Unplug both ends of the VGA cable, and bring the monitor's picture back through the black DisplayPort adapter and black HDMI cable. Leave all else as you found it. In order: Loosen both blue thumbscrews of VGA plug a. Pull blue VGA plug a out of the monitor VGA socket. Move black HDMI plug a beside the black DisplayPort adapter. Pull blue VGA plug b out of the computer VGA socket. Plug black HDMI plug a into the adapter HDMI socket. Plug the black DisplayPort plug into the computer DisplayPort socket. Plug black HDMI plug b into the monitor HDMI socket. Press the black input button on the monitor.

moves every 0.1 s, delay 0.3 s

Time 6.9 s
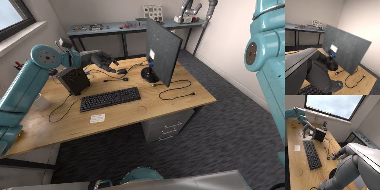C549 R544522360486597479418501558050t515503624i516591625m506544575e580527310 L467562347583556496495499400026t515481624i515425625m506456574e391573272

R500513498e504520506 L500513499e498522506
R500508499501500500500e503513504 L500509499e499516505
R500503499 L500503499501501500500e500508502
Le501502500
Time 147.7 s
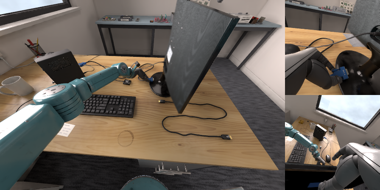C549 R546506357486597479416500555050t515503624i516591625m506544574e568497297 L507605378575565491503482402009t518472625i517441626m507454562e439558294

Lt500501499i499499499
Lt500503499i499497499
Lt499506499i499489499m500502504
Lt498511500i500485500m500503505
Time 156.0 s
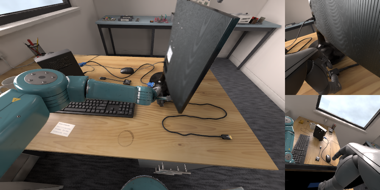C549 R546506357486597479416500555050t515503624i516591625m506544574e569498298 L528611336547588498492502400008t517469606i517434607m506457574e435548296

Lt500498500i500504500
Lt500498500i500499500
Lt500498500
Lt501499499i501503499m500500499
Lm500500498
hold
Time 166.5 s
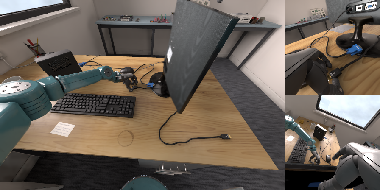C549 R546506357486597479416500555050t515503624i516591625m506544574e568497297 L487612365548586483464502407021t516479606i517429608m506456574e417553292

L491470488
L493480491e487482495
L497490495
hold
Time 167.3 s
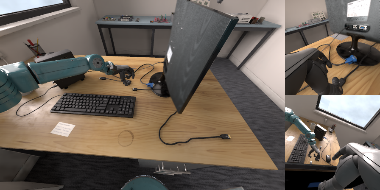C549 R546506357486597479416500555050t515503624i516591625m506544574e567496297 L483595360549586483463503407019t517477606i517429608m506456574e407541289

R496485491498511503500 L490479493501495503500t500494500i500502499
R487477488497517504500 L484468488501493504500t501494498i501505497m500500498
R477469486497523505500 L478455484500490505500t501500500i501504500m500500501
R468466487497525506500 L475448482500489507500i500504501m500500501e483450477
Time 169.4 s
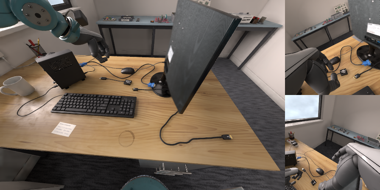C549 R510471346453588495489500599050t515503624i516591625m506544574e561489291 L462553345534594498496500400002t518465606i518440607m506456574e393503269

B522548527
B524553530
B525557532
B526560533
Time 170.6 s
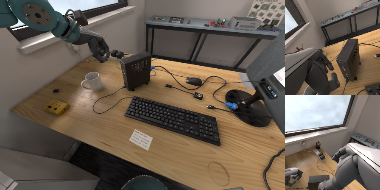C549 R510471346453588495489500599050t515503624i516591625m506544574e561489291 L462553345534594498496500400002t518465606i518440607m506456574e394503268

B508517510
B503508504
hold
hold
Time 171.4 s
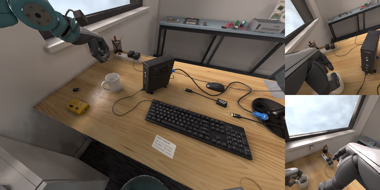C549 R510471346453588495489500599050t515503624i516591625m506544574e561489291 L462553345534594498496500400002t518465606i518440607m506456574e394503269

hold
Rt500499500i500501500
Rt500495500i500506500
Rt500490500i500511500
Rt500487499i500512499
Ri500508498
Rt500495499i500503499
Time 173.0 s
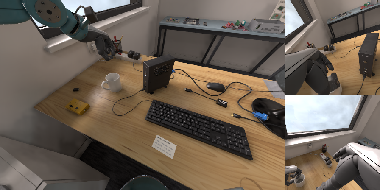C549 R515481351458591498486496599055t515498625i516593626m506544574e570500298 L472551349534594497495499400002t518465606i518440607m506456574e404501275

R526548524504493500500t500506500i500497500 L551506511e546502517
R528548524502493504500t501519497i501483497m500500498 L548508511501499499500
R530548524501492506500t500501500i500497500m500500501 L542508511
R530548522500492506500t500501500i500497500m500500501 L532507510
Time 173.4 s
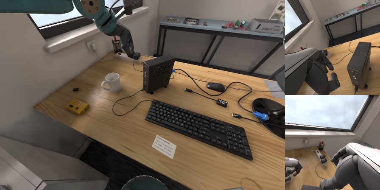C549 R525502362463593502477489597034t515513624i516580626m506544574e583517303 L493550355533594497494498400002t518465606i518440607m506456574e423500284

R529549520499493505500t499495501i499505501m500500501 L521505507
R526551515497495501500e515525495 L510503504501500499500
R524553511495496498500
R522554507493497495500 L500500500501500500500
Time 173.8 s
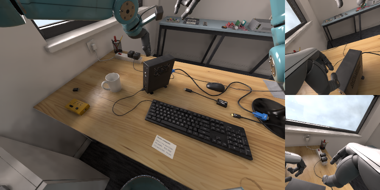C549 R537523371456590498467486594025t515518624i516574625m506543574e592533303 L509553360534594497495499400002t518465606i518440607m506456574e437505288

R520555506492498494500
R515556507493497495500
R509556510495495498500
R501553513497493502500
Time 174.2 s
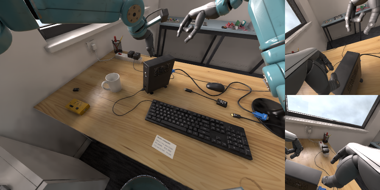C549 R548546376460591488462495592027t515517624i515576626m506543574e596542301 L511554360534594498495500400002t518465606i518440607m506456574e438505289

R495549515498492504500
R494538513499493504500
R495526509500495503500
R497512505
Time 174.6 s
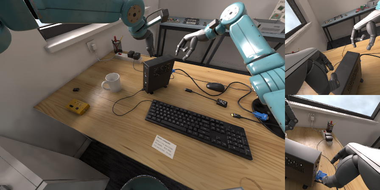C549 R550569380462590479454502589028t515517624i515576626m506543574e590549303 L511554360534594498495500400002t518465606i518440607m506456574e437505289

R499504502
R500500500500500500500
R500500500
hold
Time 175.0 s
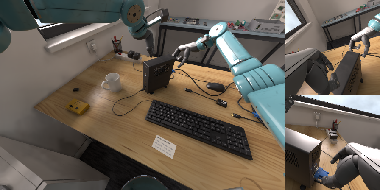C549 R549578383460588476449500586028t515517624i515576626m506543574e585549305 L511554360534594498495500400002t518465606i518440607m506456574e438505289

hold
R496505496500500501500 L500507499
R491511492499499502500 L500515498
R490514491 L500518498
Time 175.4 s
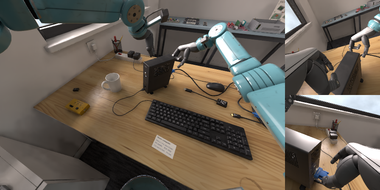C549 R549578383460588476449500586028t515517624i515576626m506543574e584549305 L511554360534594498495500400002t518465606i518440607m506456574e437505289

R491513493499500502500 L500516498500499500500
R493512495 L500510499
R495511496
R496510497 L500500500
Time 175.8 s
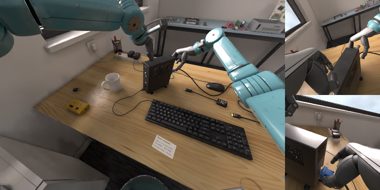C549 R545583380458587474448500585028t515517624i515576626m506543574e587556303 L511560360534594499496500400002t518465606i518440607m506456574e437506289

R497510498
hold
hold
R500500500
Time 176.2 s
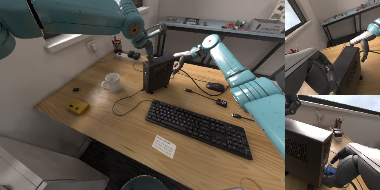C549 R543588379457587474448500585028t515517624i515576626m506543574e588559302 L511561359534594499496500400002t518465606i518440607m506456574e437507289

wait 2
L500503500
L500506500
L500508500
L500507500
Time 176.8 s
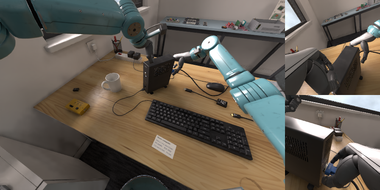C549 R543588378457587474448500585028t515517624i515576626m506543574e588559302 L511562359534594499496500400002t518465606i518440607m506456574e437507289

L500507500
L500507500
L500509500
L500512500t500501501
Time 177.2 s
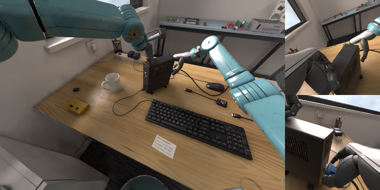C549 R543588378457587474448500585028t515517624i515576626m506543574e588559302 L511564359534594499496500400002t518465606i518440607m506456574e437508290

hold
Li499500501
Lt499502503i499500502
Lt500500502i500500501
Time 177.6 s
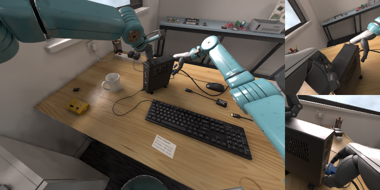C549 R543588379457587474448500585028t515517624i515576626m506543574e588560302 L511565360535594500496501400002t518465605i519440606m506456574e437508291

Rt500504500i500497500 L500512500t500497500i500502500m500500498
Rt500506500i500495500 L500514500t500495499i500504499m500500497
Ri500495500 L500515500i500503499m500500497
Rt500505500i500495500 L500516499t499498501m500500497
Rt500504500i500500499 L500516499t499501502i500500502m500500497
Rt500504500 L500516499i500499502m500500497
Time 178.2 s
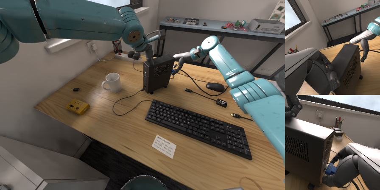C549 R543588379457587474448500585022t515521624i515573626m506543574e588560302 L511565360535594500496501400000t519462603i519443605m506456572e437508291

Rt500504500 L500517499m500500497
Rt500504500i500501500 L500518499t498503503i499498503m500500497
Rt500502500 Lt498504504
Rt501515495i502485497m500500498 Li499497504m500500501
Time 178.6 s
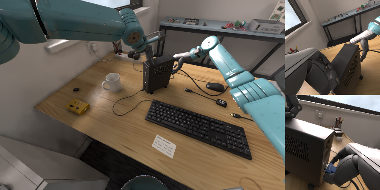C549 R543588379457587474448500585017t515527625i515573625m506543574e588560302 L511565360535594500496502400000t520460602i520444604m506456567e436509291

Rt503531487i504468490m500500497 L500519499m500500502
Rt505542478i506458481m500500497 Lt498505504m500500503
Rt505540479m500500497 Lm500500503
Rt506541479m500500497 Lm500500503
Rt505541479i506459481m500500497
Rm500500497
Lt498504504
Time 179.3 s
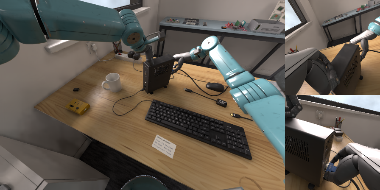C549 R543588379457587474448500585012t515531624i516571625m506543570e588560302 L511565360535594501496502400000t519460602i519444603m506457570e436509291

Rm500500497
R502501503
R504501504m500500497
R506501506
R507501506 Lt498505504
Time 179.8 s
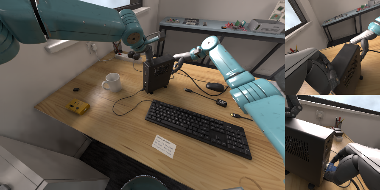C549 R543588379457587474448500585012t515530624i515571625m506544566e588560303 L511565360535594501496502400000t519460602i519444603m506457571e436509291

R509501507t504542478m500501499
R511501508 Lm500500501
R506501505
R504501504 Lt498504504
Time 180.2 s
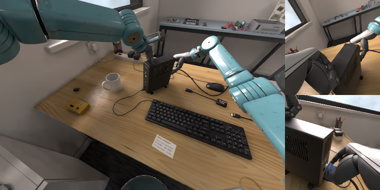C549 R544588379457587474447500585012t516530624i516571625m506544564e587558303 L511565360535594501496502400000t519460602i519444603m506457571e437509291

R505502505 Lm500500499
R505502505
R505501505 Lm500500498
hold
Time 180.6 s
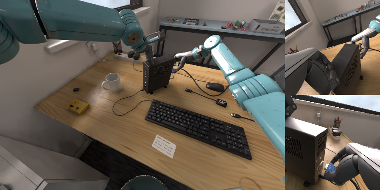C549 R547588381457587474448500585013t515530624i516571625m506545563e585556304 L511565360535594501496502400000t519461602i519444603m506457572e436509291

R501502502
hold
Lm500500501
L500519499
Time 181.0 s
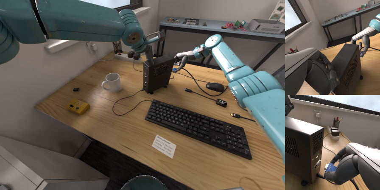C549 R549588382457587474448500585013t515530624i516571625m506545563e584555305 L511565360535594501496502400000t519461602i519444603m506457570e436509291

hold
R500502502
R501503503
Lm500500501
R500502503
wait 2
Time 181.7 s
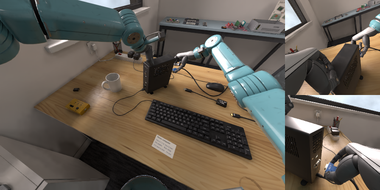C549 R549588383457587474448500585013t515530624i516571625m506545563e584554305 L511565360535594501496502400000t519461602i519444603m507457571e436509291

R505501504500507500500 L500510499
R511501507500514500500e523510489 L500500499
R516500509500522500500 L500490499
R518498511500527500500 L499480499
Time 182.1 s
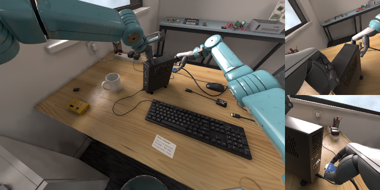C549 R549588383456587476451500587013t515530624i516571625m506545563e585555304 L511565360535594500496501400000t519460602i519444604m507457571e437509291

R520499512500530500500 L499476500t500502501i500498501m500500502
R521501514500531500500 L499480500
R517503514500525501500 L500489501m500500502
R508503508500513501500
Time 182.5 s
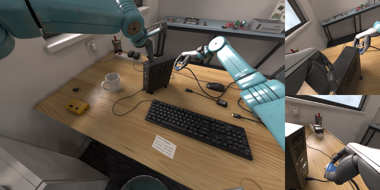C549 R557588388451587493486500599013t515530624i516571625m506545563e597559298 L511558359534594499496500400001t518465606i519441608m507457572e436506289

R502502502 Lm500500501
hold
R501500500500501500500 L500500500
R511505511500516500500 L500496500501500500500
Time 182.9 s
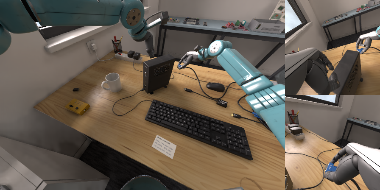C549 R561588392450587505509500600013t515530624i516571625m506545563e599560296 L511555359534594499496500400002t518466606i519440608m507457574e436506289

R525512527500536500500 L501492500502500499500
R529515531500541500500 L501493500
R524513527500535500500
R516513520500525499500 L500500501
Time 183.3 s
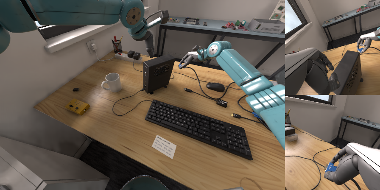C549 R566591398453587516533500594013t515530624i516571625m506545563e598561296 L511553359535594500496502400002t518466606i519440608m507457574e436505289

R510513512500515499500
R506514507500508500500
R503515504501505500500
R501517502t507541478
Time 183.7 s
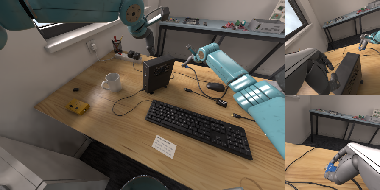C549 R574596407462587533565500576013t514530624i516571625m506545563e590561301 L511552360535594500496502400002t518466606i519440608m507457574e436505288

R500518500
R501517500
R501516500
R500511500
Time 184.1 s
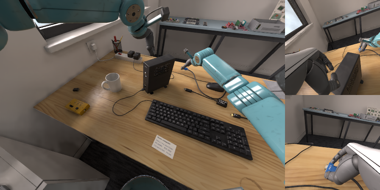C549 R575603408464586535569500573013t515530624i516571625m506545563e587563301 L511553360535594500496502400002t518466606i519440608m507457574e436505288

hold
hold
hold
hold
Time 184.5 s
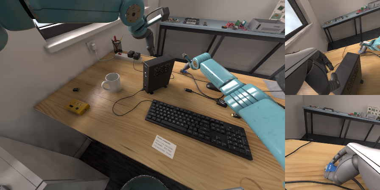C549 R575607408464586535569499573013t515531624i516571625m506545563e586564301 L511553360535594500496502400002t518466606i519440608m507457574e436505288

hold
R500499498
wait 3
R494500504
R488501509
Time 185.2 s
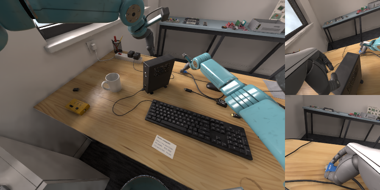C549 R575607408464586535569499573013t515531624i516571625m506545563e587565300 L511553360535594500496502400002t518466606i519440608m507457574e436505288

R482501513
R481502514
R483501513
R487501509
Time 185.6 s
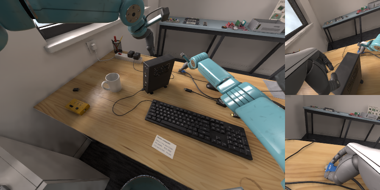C549 R571607411464586535569500573013t515531624i516571625m506545563e580563303 L511553360535594500496502400002t518466606i519440608m507457574e436505288

hold
R498501501
hold
hold
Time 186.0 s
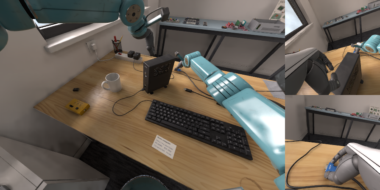C549 R565608415464586535568499573013t515531624i516571625m506545563e569557307 L511553360535594500496502400002t518466606i519440608m507457574e436505288

Rt505532486i504468488
Rt501511497i501488498 L500500500
Rt500499500i501500500
Rt500499500i502501500
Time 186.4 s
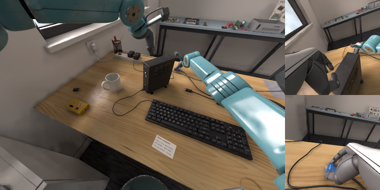C549 R565608415464586535569499573013t516530624i515571625m506545563e568557307 L511553360535594500496502400002t518466606i519440608m507457574e436505289

Rt500499500i501502500
Rt500499500i500502500
Rt500493500i499505500m500500502
Rt500486500i499509500m500499506
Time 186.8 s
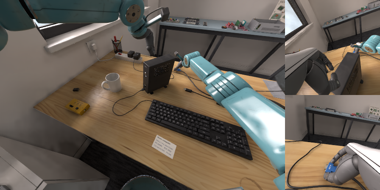C549 R565608415464586535569499573017t515528624i516574625m506545563e568557307 L511553360535594500496502400002t518466606i519440608m507457574e436505288

Rt499485500i499507500m500498507
Rt499488499i500502500m500499507
Rt499492499i500498500m500500505
Rt499496500i500496500m500501504
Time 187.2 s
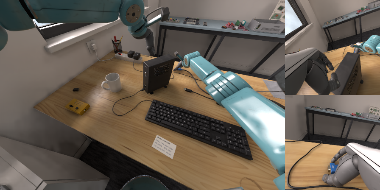C549 R565608415464586535569499573031t516517624i515582625m506543568e568557307 L511553360535594500496502400002t518466606i519440608m507457574e436505288

Ri500496500
Rt501512500i501490499m500501500
Rt501526496i502479496m500500497
Rt503536492i504471492
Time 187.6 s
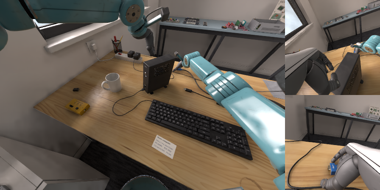C549 R565608415464586535569499573036t515511624i515579625m506543574e568557307 L511553360535594500496502400002t518466606i519440608m507457574e436505288

Rt499495501i499508501m500500502
R500493501t499482504i498519504m500500502
R501484501i497520504m500500502
R503475496t500492501m500500501
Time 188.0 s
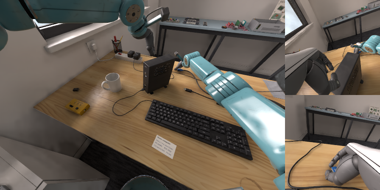C549 R565608415464586535569499573000t517537620i518558621m506544572e568557307 L511553360535594500496502400002t518466606i519440608m507457574e436505288

R505470489
R507468483e541503488
R508467478e540499487
R507472477e534499487
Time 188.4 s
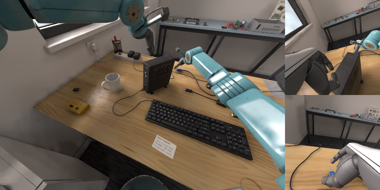C549 R566599413464586535569499573029t515517625i515577625m506544574e578559305 L511553360535594500496502400002t518466606i519440608m507457574e436505288

R505479482
R503487490
R501494496499500500500
hold
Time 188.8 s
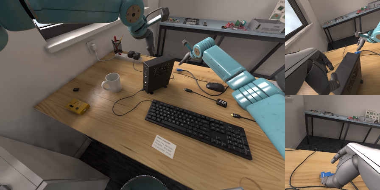C549 R569587405464586535569499572029t515516625i515577625m506544574e592559300 L511553360535594500496502400002t518466606i519440608m507457574e436505289

hold
hold
hold
hold
